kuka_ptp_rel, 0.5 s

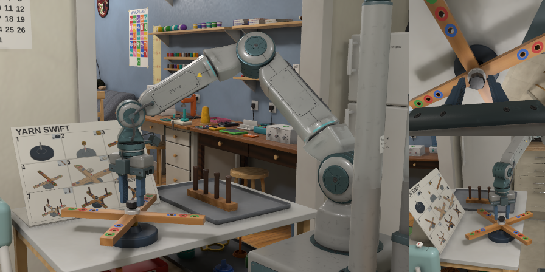R joints -4 40 47 95 146 -60 134, 496 312 947, 1 -1 -100, -95 -31 0, 44. Torso joints 497. Camera -580 978 1310, 75 -64 -15, -64 -76 1

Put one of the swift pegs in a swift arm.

PTP_REL {A1 6.91, A2 -8.70, A3 0.45, A4 5.52, A5 -1.82, A6 -4.84, A7 -9.57}
